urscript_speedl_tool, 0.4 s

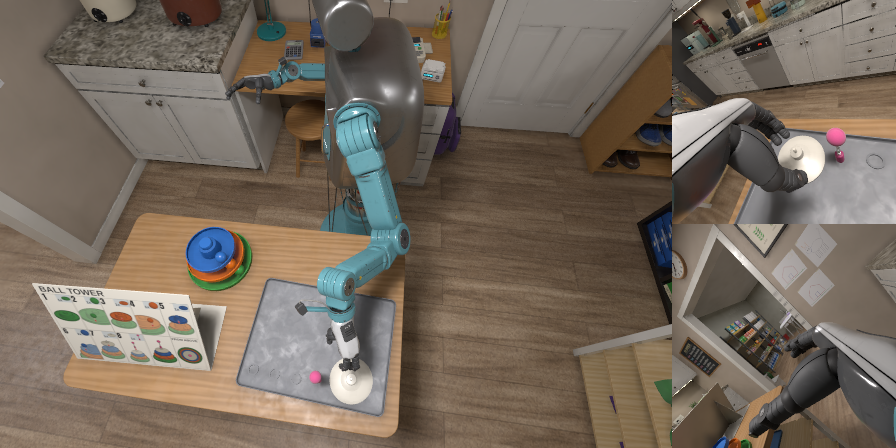R -365 839 979, -31 0 -95, -95 -3 31, 96, tips 15 -12 123, 21 106 124, 4 106 125. L -32 913 122, -25 96 -12, -53 -3 85, 51, tips 15 -14 124, 21 -80 125, 4 -80 125. Base. Camera 1075, -3 88 48, 100 4 0

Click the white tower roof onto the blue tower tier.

speedl(in_tool([0.000, 0.000, 0.000, 0.00, 0.00, 0.00]), a=5) # right
rq_move(0) # right
set_thumb([0.000, 0.000, 0.000]) # right
set_index([0.000, 0.000, 0.000]) # right
set_middle([0.000, 0.000, 0.000]) # right
speedl(in_tool([-0.053, -0.136, 0.084, 0.14, -0.06, -0.30]), a=5) # left
rq_move(119) # left
set_thumb([0.000, 0.000, 0.000]) # left
set_index([0.000, 0.000, 0.000]) # left
set_middle([0.000, 0.000, 0.000]) # left
set_base([0.000, 0.000, 0.000])
